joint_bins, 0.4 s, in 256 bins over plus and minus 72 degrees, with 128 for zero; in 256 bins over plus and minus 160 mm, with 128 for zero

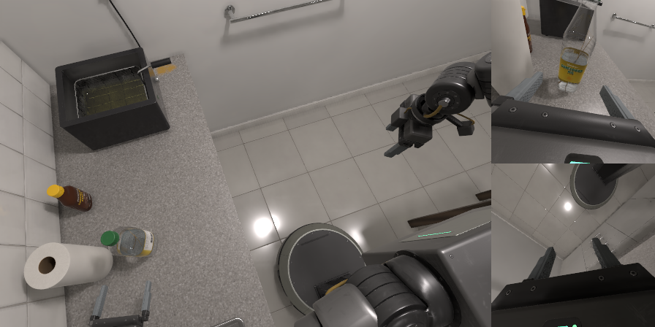R joints 127 3 -93 116 -70 32 152, 368 -3 341, 0 0 -100, -82 57 0, 71. L joints -44 73 -25 31 84 50 -47, 255 793 146, 91 -23 -34, -24 -97 0, 110. Torso joints 861. Camera 218 468 915, 34 -14 -93, -33 -94 2

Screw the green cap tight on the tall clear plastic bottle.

done
